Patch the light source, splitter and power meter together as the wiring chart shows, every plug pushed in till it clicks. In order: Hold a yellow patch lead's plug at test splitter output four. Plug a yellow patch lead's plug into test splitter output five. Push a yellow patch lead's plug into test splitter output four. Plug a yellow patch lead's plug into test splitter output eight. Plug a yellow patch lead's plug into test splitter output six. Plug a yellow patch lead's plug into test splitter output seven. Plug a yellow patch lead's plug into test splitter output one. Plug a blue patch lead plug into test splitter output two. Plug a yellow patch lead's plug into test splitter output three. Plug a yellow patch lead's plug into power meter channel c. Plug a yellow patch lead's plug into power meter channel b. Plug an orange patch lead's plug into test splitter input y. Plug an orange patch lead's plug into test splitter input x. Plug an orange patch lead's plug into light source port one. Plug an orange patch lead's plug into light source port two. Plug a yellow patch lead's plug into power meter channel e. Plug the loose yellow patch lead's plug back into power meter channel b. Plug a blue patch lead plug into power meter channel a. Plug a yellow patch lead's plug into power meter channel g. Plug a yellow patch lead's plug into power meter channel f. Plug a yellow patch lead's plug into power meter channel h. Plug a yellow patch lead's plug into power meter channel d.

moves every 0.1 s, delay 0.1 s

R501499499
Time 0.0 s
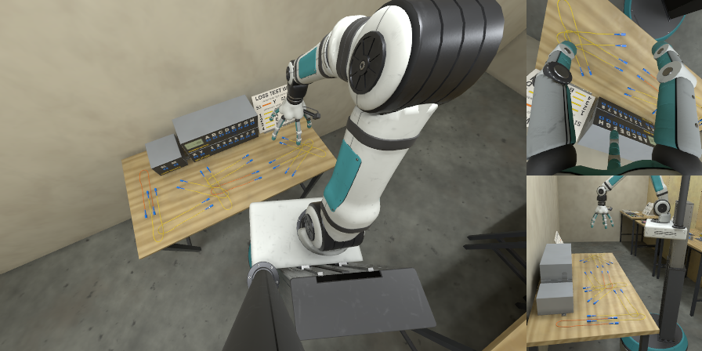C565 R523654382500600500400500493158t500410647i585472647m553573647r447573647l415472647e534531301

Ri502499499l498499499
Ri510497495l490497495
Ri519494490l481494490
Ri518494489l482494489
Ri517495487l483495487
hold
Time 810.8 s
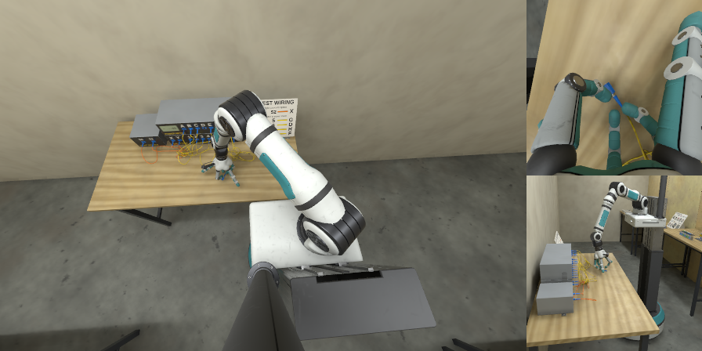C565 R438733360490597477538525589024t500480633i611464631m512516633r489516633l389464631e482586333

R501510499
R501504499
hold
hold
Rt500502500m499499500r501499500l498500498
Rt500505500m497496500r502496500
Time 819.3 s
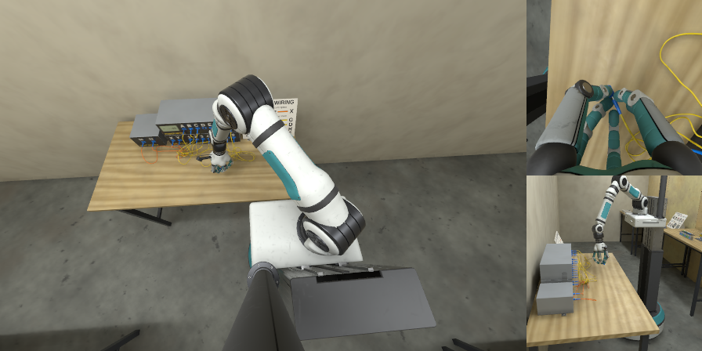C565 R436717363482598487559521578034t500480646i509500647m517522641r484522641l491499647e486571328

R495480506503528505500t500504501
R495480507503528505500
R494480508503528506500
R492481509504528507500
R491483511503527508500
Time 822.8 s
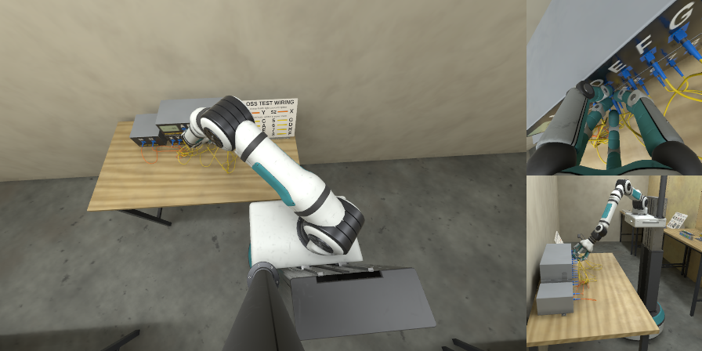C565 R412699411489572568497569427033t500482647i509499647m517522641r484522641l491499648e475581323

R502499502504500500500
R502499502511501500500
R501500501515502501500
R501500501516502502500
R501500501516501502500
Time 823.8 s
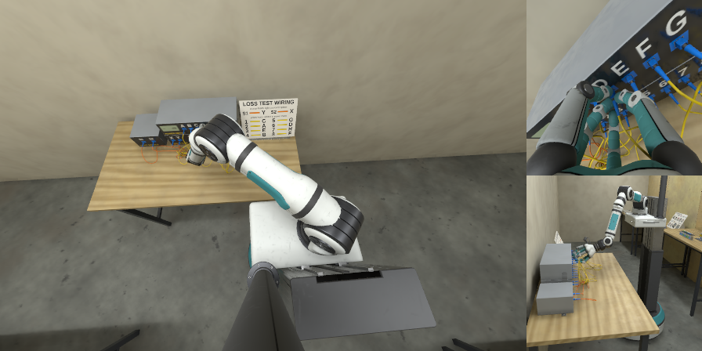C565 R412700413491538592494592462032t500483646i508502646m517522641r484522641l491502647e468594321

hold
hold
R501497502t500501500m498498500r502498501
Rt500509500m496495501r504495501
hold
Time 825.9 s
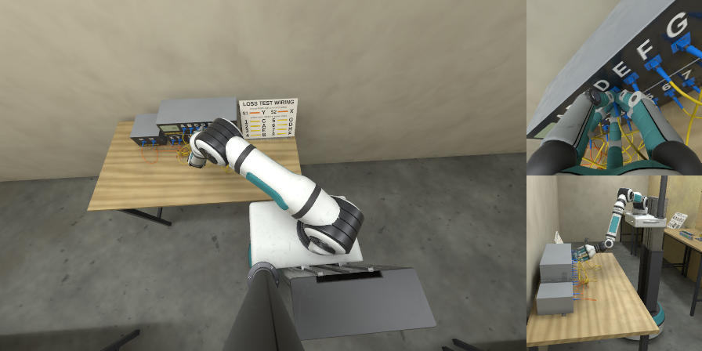C565 R412699414491533594493594466010t500492646i508503646m508515649r494514649l490502647e468596321

Rt500501500m497492497
Rt500503497
Rt500504495l513499494
hold
R502498507
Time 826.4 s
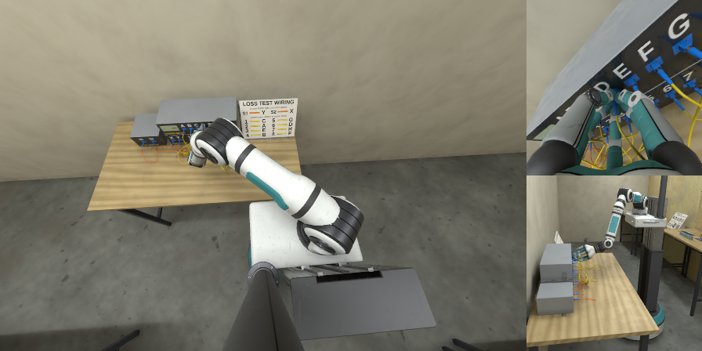C565 R412699415491533594493594466011t500490648i508502646m508514650r494513649l490501647e468596322

R502498508t500504500
Rt500505500
Rt500506500
hold
hold
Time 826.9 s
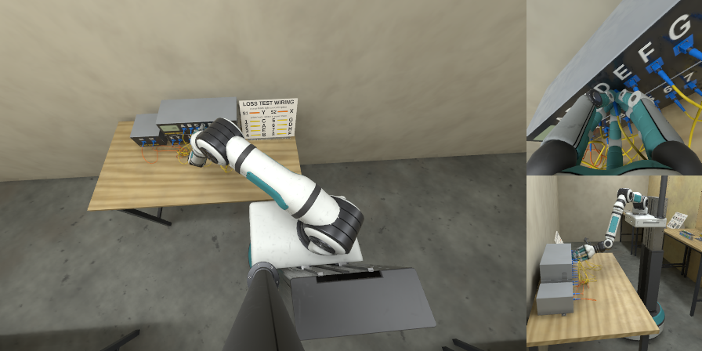C565 R412699416491533594493594467009t500493647i508502646m508514650r494513649l490502648e468596322

R501500505t500502497
R501500502
R502499499
R502498497t500500499
Rt500501498i489500494l513500493
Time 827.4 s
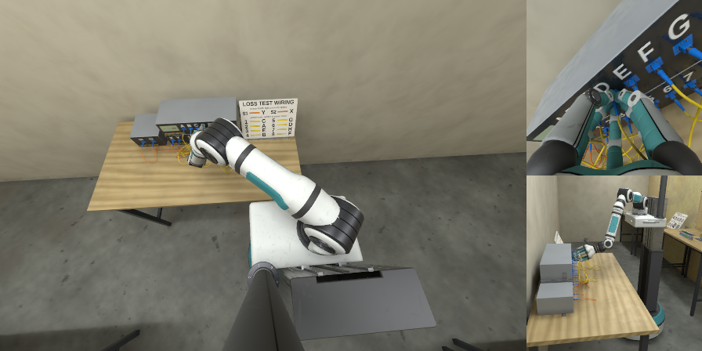C565 R412699414491533594493594467009t500491647i508501646m508513650r494512649l490501648e468596321

R502497498t500503498
Rt500506497
Rt500507497
Rt500498499i506498501m505505501r494504501l494498501
Rt500493499
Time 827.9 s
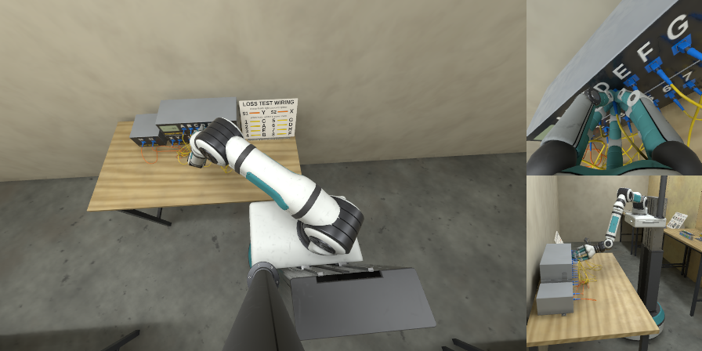C565 R412699414491533594493594467009t500492646i508500647m508513650r494512649l490501648e468595320

Ri506498501r495504500l494498501
Rt500490500i506497500m504505500r496505500l494497500
Rt500495501i506497500m504505500r496505500l495496500
Rt500498501i506496500m504505500r496505500l495495500
Ri505497500m504505500r496505500l495496500
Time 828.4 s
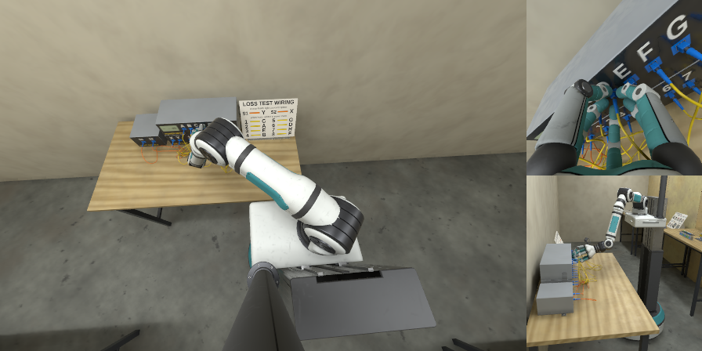C565 R412699414491533594493594467030t500481646i518495647m515521650r486520649l481495649e468595320

Rm504505499r496505499l497498499
Rm504505499r496505499l499499498
Ri501499500m504505499r496505499
Rm504505499r496505499
Rm503505499r496505499
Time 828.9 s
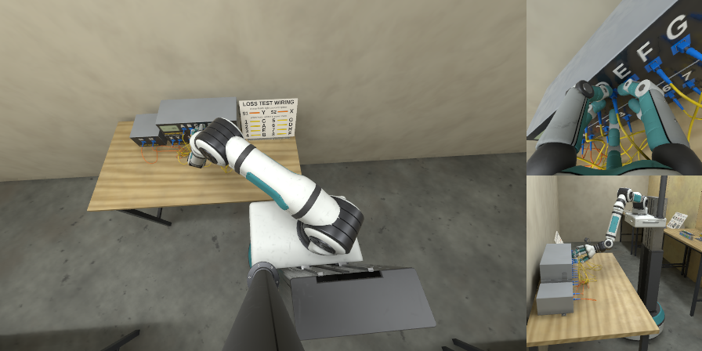C565 R412699414491533594493594467040t500482646i521493647m520527649r481526648l479493647e468595320

Rm503505498r497505498
Rm501502498r498503499
hold
R502493490
R504485478
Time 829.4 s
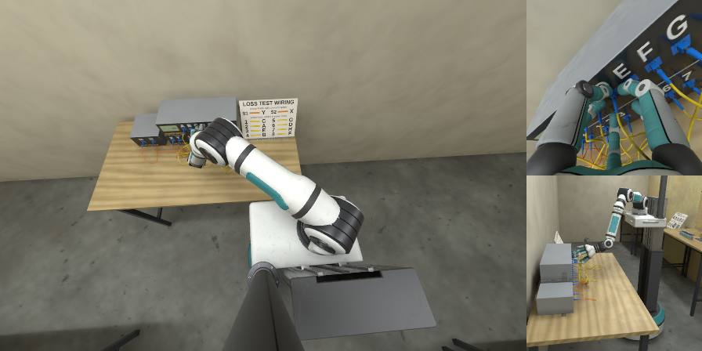C565 R412699413491533594493594467047t500482646i521493647m522531647r478531647l478493647e468595320

R505479471
R505479470
R505479471
R504480471
R504485469497500500500
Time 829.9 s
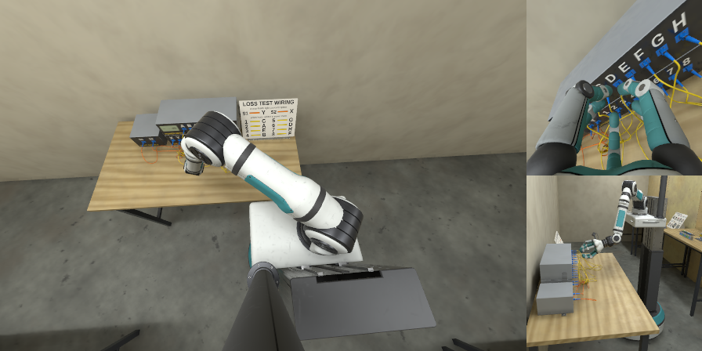C565 R414688399490533594493594467047t500482646i521493647m522531646r478531647l478493647e468583313

R504493467492500499500
R503497467489500499500
R503498467488500499500
R503498467488501499500
R503498467489501499500
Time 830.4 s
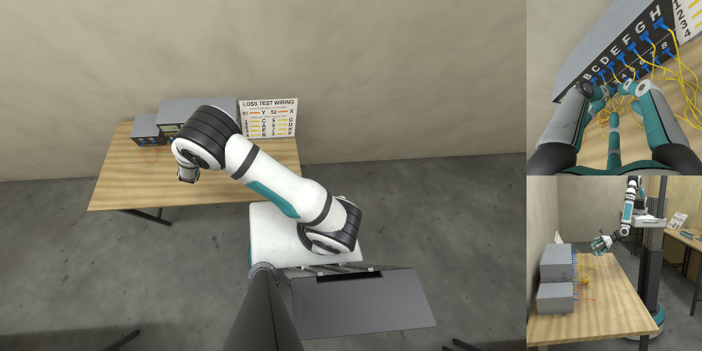C565 R415686381491548587494587452047t500482646i521493647m522531646r478531647l478493647e469570304

R502499476492500500500
R502499490496500500500
hold
hold
hold
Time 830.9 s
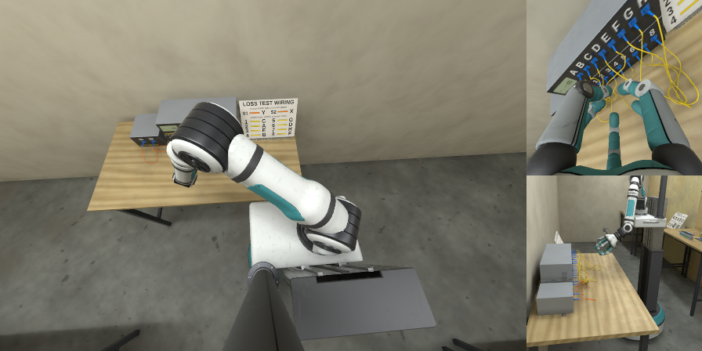C565 R416686373491556582494582443047t500482646i521493647m522531646r478531647l478493647e471564300

R502497488499493500500t500495500i512496504m503504499r497504499l489496504
R503495477498487499500t500479495i573476496m501501495r499501495l428476496
R505493472498485499500i589471481r500500494l411471482
R505494473497484499500m498498494r501498494
R504495473497484499500t500498496r501498496
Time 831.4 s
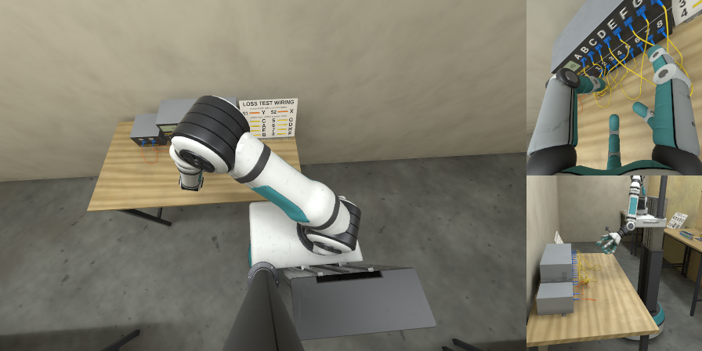C565 R416684364477558578506581441061t500463642i593469643m523532642r477531641l406469643e475559297

R503495473497485500500t500503499i510497492m498497498r502497498l491497492
R503495473497485500500t500501498i504499497m500499499r501500499l497499497
R503495475497485499500t500501499i501500499m499498499r501499499l499500499
R503497485498491499500t500504498i496501504m497496498r503496498l503501503
R502499495499497500500t500500499i501500500m500501500r499501500l499500499
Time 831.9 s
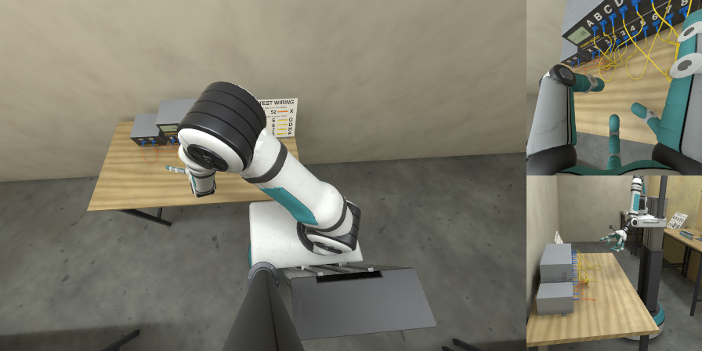C565 R417682350458563566524577441056t500464639i612464630m521529638r479529638l388464630e481550294

Rt500498500
R501499500
Rm501501500
hold
R502499500
R502499500
hold
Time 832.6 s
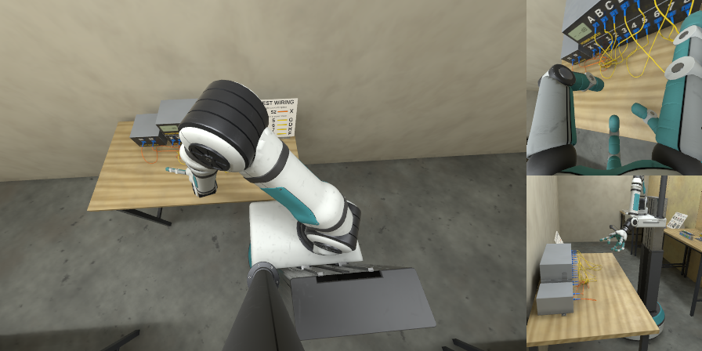C565 R417682349457563565524577441058t500463639i612464630m521530638r478530638l387463629e482549294

hold
R504496499503507501500
R508494499506514502500
R509493499507516503500
R509493499507516503500
R510493499506516502500
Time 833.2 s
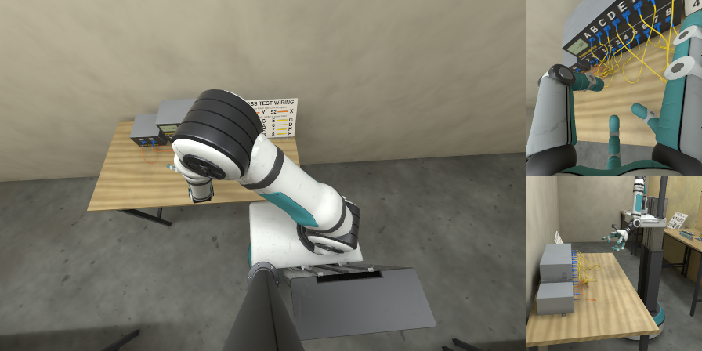C565 R420680350467557575512582443058t500463639i612464630m521530638r478530638l387463629e479551290

R510493500506516502500
R509493500507516503500
R509493500507516502500
R508493500507516502500
R508493500506515502500
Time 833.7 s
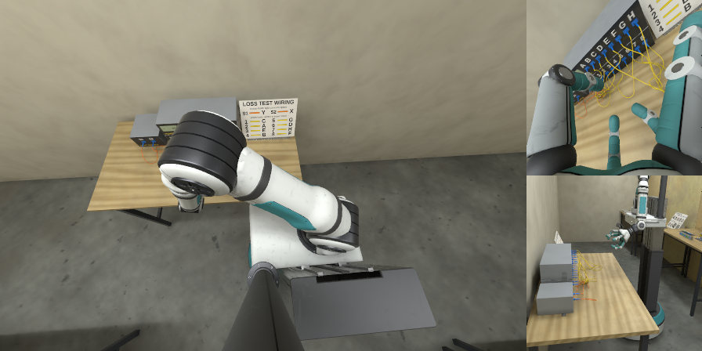C565 R425677350489546588493588453058t500463639i612464630m521530638r478530638l387463629e474555286

R506496499504510502500
hold
hold
hold
hold
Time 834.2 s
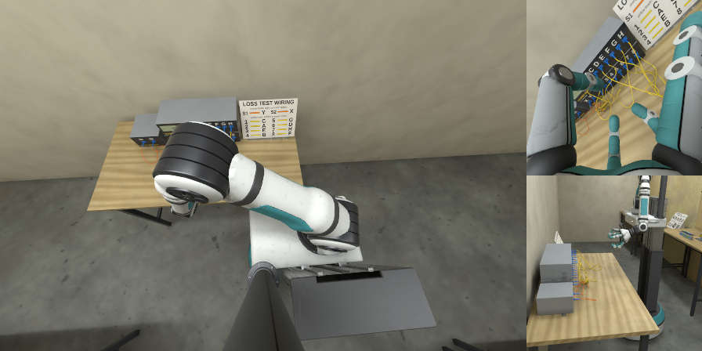C565 R427675350502541591484590460058t500463639i612464630m521530638r478530638l387463629e471558284

hold
R500499500
hold
hold
hold
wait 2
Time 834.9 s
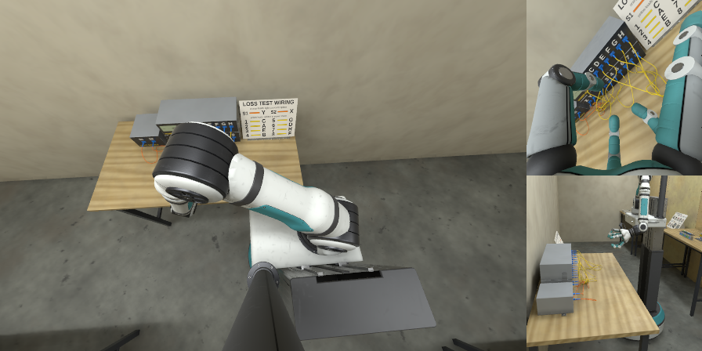C565 R427675350502541591484590460058t500463639i612464630m521530638r478530638l387463629e471558284

hold
hold
hold
hold
hold
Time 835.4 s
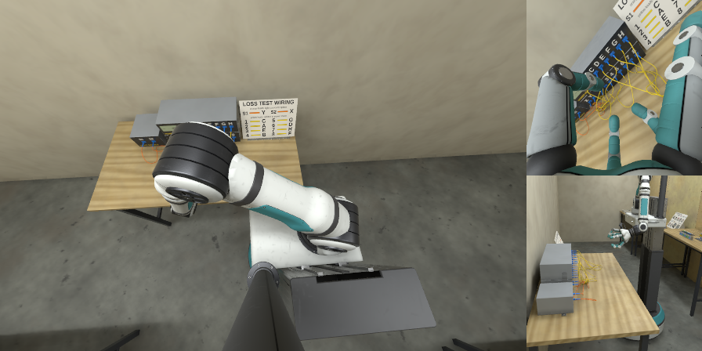C565 R427675350502541591484590460058t500463639i612464630m521530638r478530638l387463629e471558284

done
